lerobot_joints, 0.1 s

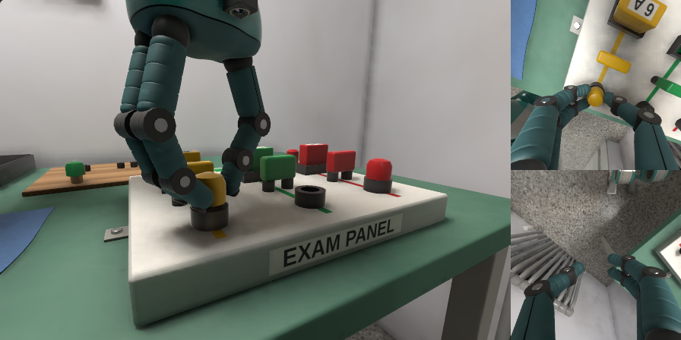R joints 150 98 -99 117 -65 95 139, 429 -305 161, -1 2 -100, 1 100 2, 34, tips 0 -26 145, 12 25 146, -12 25 147. L joints 117 62 -64 137 -75 92 74, 334 97 63, -3 0 -100, 88 -48 -2, 17, tips 0 19 145, 12 -15 146, -12 -15 147. Torso joints 331. Base. Head 14 12. Camera 179 23 106, 95 24 -20, 25 -97 0
{"right_j1.pos": 150.0, "right_j2.pos": 98.1, "right_j3.pos": -98.8, "right_j4.pos": 116.7, "right_j5.pos": -64.6, "right_j6.pos": 95.1, "right_j7.pos": 139.1, "right_grip.pos": 27, "right_thumb_x.pos": 0.0, "right_thumb_y.pos": -26.1, "right_thumb_z.pos": 145.4, "right_index_x.pos": 11.5, "right_index_y.pos": 24.9, "right_index_z.pos": 146.4, "right_middle_x.pos": -11.5, "right_middle_y.pos": 25.2, "right_middle_z.pos": 146.5, "left_j1.pos": 117.4, "left_j2.pos": 61.6, "left_j3.pos": -64.5, "left_j4.pos": 136.6, "left_j5.pos": -75.3, "left_j6.pos": 92.4, "left_j7.pos": 73.9, "left_grip.pos": 13, "left_thumb_x.pos": 0.0, "left_thumb_y.pos": 18.8, "left_thumb_z.pos": 145.1, "left_index_x.pos": 11.5, "left_index_y.pos": -15.2, "left_index_z.pos": 146.2, "left_middle_x.pos": -11.5, "left_middle_y.pos": -14.9, "left_middle_z.pos": 146.8, "t1.pos": 330.6, "forward.pos": 0.0, "left.pos": 0.0, "turn_left.pos": 0.0, "pan.pos": 14.3, "tilt.pos": 11.6}

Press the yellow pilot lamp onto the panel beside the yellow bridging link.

{"right_j1.pos": 150.0, "right_j2.pos": 98.0, "right_j3.pos": -98.8, "right_j4.pos": 116.7, "right_j5.pos": -64.6, "right_j6.pos": 95.0, "right_j7.pos": 139.1, "right_grip.pos": 27, "right_thumb_x.pos": 0.0, "right_thumb_y.pos": -25.9, "right_thumb_z.pos": 145.0, "right_index_x.pos": 11.5, "right_index_y.pos": 24.8, "right_index_z.pos": 146.4, "right_middle_x.pos": -11.5, "right_middle_y.pos": 25.4, "right_middle_z.pos": 146.5, "left_j1.pos": 116.8, "left_j2.pos": 61.5, "left_j3.pos": -64.9, "left_j4.pos": 136.7, "left_j5.pos": -76.1, "left_j6.pos": 92.1, "left_j7.pos": 73.9, "left_grip.pos": 1, "left_thumb_x.pos": 0.0, "left_thumb_y.pos": 11.5, "left_thumb_z.pos": 142.6, "left_index_x.pos": 11.5, "left_index_y.pos": -9.8, "left_index_z.pos": 144.7, "left_middle_x.pos": -11.5, "left_middle_y.pos": -9.3, "left_middle_z.pos": 144.9, "t1.pos": 330.6, "forward.pos": 0.0, "left.pos": 0.0, "turn_left.pos": 0.0, "pan.pos": 14.1, "tilt.pos": 11.6}
